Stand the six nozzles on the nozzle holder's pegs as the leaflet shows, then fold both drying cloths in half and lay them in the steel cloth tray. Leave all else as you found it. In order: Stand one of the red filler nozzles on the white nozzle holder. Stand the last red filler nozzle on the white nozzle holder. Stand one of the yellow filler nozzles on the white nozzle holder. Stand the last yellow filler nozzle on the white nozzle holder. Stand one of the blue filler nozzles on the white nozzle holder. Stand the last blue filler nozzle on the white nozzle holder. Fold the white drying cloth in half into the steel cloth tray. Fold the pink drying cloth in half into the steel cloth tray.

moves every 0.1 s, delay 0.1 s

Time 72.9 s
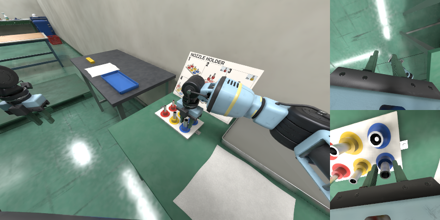C543 R528609339500600500569500428040e588555293 L371594330500600499598500521035e360549254 E503543

R500467499
R500471499
R500479500
R500489500
hold
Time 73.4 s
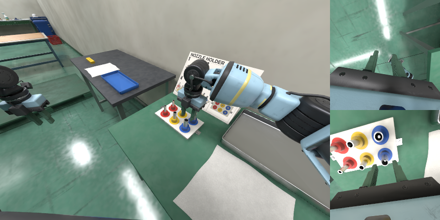C543 R528596339500600500569500427040e588550293 L371594330500600499598500521035e360549254 E503543

hold
hold
B500500497
B500500489
B499500478
B499500466
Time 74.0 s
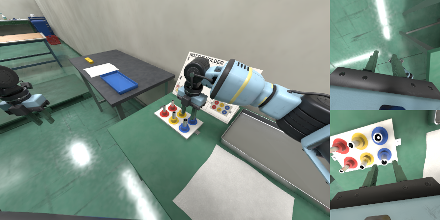C543 R528594339500600500569500427040e589549292 L371594330500600499598500521035e361549255 E503543

B499500454
B498499445
B498499437
B498500431
B498500425
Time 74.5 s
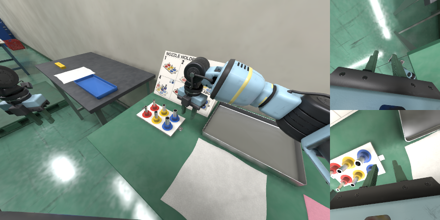C543 R528595339500600500569500427040e588549293 L371594330500600499598500521035e360549254 E503543

B497500422
B497500421
B498499423
B498499425
B498500429
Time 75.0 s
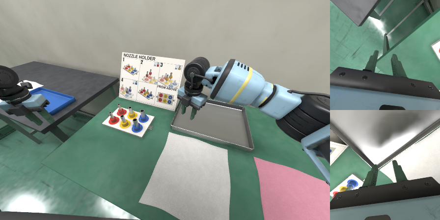C543 R528594339500600500569500427040e588549294 L371594330500600499598500521035e360549254 E503543

B498500436
B499500444
B499500453
B499500464
B499499476
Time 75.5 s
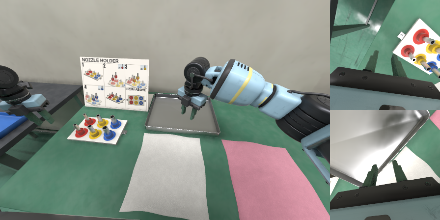C543 R528595339499600500569500427040e588549293 L370594330500600499598500521035e360549254 E503543

B499500488
hold
hold
hold
hold
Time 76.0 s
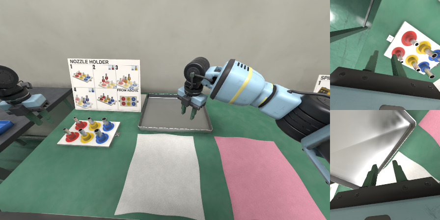C543 R528595339500600500569500427040e588549293 L371594330500600499598500521035e361549254 E503543

hold
hold
hold
R500502491500504500507 L508500497500504500511
R500505482500510500500 L518500494500509500500
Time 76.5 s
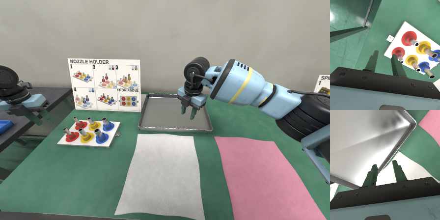C543 R528595338500600500567500426047e589549293 L372594329500600499598500519037e360549253 E503543

R501507473500514500500 L528500491500514500500
R500508467500517500500 L533501489500517500500
R500509464500519500500 L535501489500519500500
R499509464500519500500 L535501489500519500500
R500509464500519500500 L536501489500519500500
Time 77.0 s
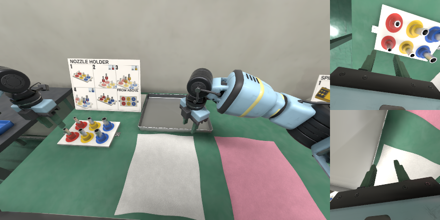C543 R528599321500600501541501409047e597554290 L389595324500600500599500488046e360550252 E503543

R500509464499519500500 L536501489500518499500
R500509464499518500500 L536500489499518499500
R499509464500518500500 L535500489499518500500
R499509464500519500500 L536501489500519500500e504500509
R500509466499518500500 L536501489500519499500e504499509
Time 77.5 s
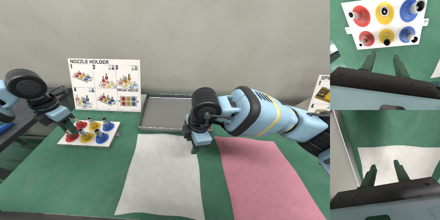C543 R527604301500600501508501400047e602558286 L408595318499600500589500455046e362551256 E503543

R500507472499514500500 L536500489500518499500
R500505480500510500500 L535501489500518500500
R500503489500506500500 L535501489500519500500
L535501489500519500500
L536501489499518500500
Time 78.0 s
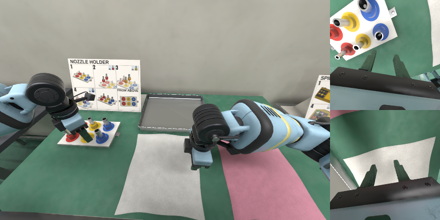C543 R527607292500600500491500400047e603561285 L427596312500600500568500427046e366552265 E503543

L536501489499518500500
L536501488500519500500
L535501488500518499500e517501521
L535501489500518499500e519500522
L535500490500518500500
